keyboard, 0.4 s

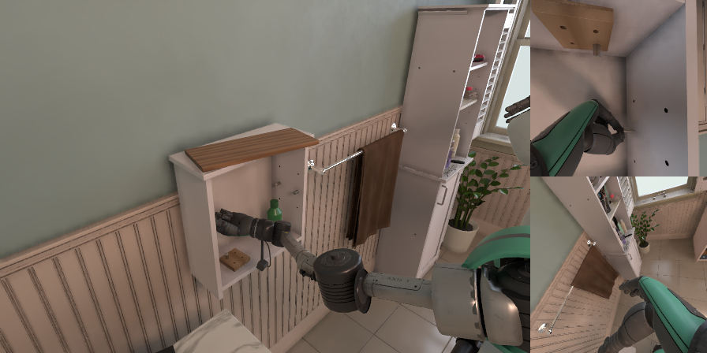R 724 277 947, -77 57 30, 58 42 70, 96, tips 15 -12 123, 21 106 124, 4 106 125, -13 107 122, -28 104 102. L -179 534 787, -82 -55 -17, 52 -58 -63, 0, tips 16 -48 122, 15 -59 127, 6 -44 65, -10 -42 58, -22 -41 53. Camera 704, -1 45 89, 100 2 0

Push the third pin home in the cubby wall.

R> a5 r3 s7 L> d13 f2 w15 thumb 0 3 1 index 0 -3 1 middle 0 0 3 ring 0 1 4 little 1 1 2
